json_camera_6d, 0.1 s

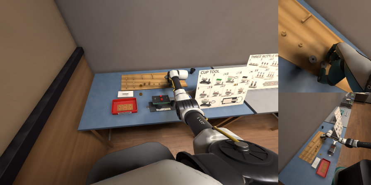R 282 -79 909, 0 64 77, -9 -76 64, 19, tips 17 24 106, 17 71 107, 6 44 74, -10 40 66, -21 39 60. Base. Head -15 50. Camera 663, 0 -64 -77
{"arm": {"position": [0.282, -0.079, 0.909], "rotation": [-0.996, 0.069, -0.057, -0.090, -0.763, 0.640], "gripper": 0.019, "thumb": [0.017, 0.024, 0.106], "index": [0.017, 0.071, 0.107], "middle": [0.006, 0.044, 0.074], "ring": [-0.010, 0.040, 0.066], "little": [-0.021, 0.039, 0.060]}, "base": [0.000, 0.000, 0.000], "head": [-0.263, 0.872]}

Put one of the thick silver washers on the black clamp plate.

{"arm": {"position": [0.283, -0.075, 0.913], "rotation": [-0.996, 0.070, -0.056, -0.090, -0.763, 0.640], "gripper": 0.019, "thumb": [0.017, 0.024, 0.106], "index": [0.017, 0.071, 0.107], "middle": [0.006, 0.043, 0.074], "ring": [-0.010, 0.040, 0.066], "little": [-0.021, 0.039, 0.060]}, "base": [0.000, 0.000, 0.000], "head": [-0.263, 0.872]}
